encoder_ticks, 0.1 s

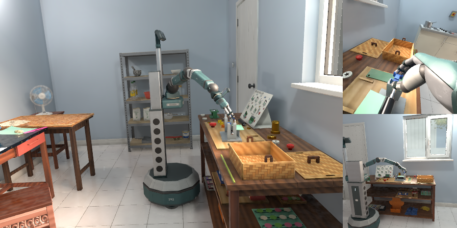R joints 64 61 52 21 44, 452 -713 187, 49 -5 -87, -12 -99 -1, 21, tips 15 28 124, 23 64 126, 6 65 125. Torso joints 608. Base. Camera 108 -2320 543, -3 98 -20, 100 2 -5
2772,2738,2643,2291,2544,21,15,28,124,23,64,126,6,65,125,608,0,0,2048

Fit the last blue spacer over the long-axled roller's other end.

2773,2741,2645,2285,2542,7,16,36,122,23,59,124,6,60,123,608,0,0,2048
